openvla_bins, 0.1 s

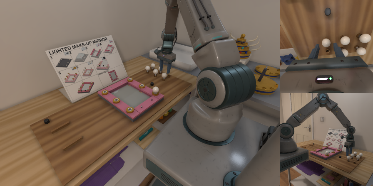R 164 -152 968, 0 81 59, -69 -43 58, 48. Base. Camera 534, 0 -81 -59

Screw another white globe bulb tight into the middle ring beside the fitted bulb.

129 136 134 128 127 129 112 128 128 128
